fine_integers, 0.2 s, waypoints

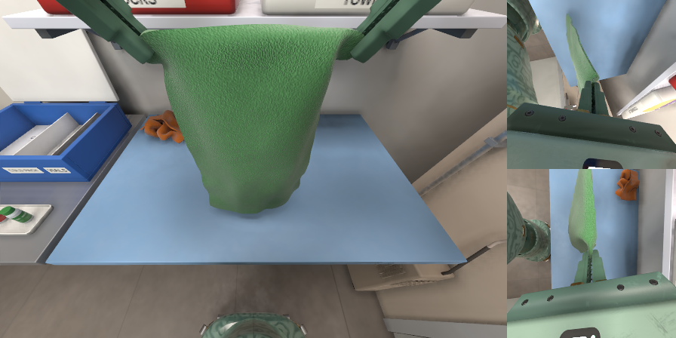R 416 -113 1179, 25 43 -87, 91 21 37, 4. L 413 114 1179, 22 -52 -82, 91 -21 37, 3. Base. Head 0 50. Camera 207 0 1228, 64 0 -77, 0 -100 0
41554,-11292,117891,-17723,-23985,-7954,413,41267,11380,117885,20670,14939,-1843,269,0,0,0,-6,8727

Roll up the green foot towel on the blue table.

41547,-11330,117908,-17713,-24000,-7961,0,41256,11422,117903,20686,14926,-1845,0,0,1,0,-6,8719
